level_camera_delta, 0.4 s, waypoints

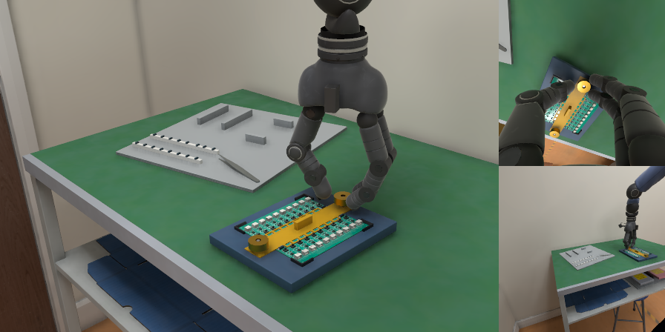R 102 364 716, 0 100 0, 91 0 -41, 24, tips 0 -24 177, 15 23 179, -15 22 178. Camera 1189, -2 41 91, 100 5 0

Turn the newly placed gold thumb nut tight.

R499500500500500500498t500503500i500497500m500497500
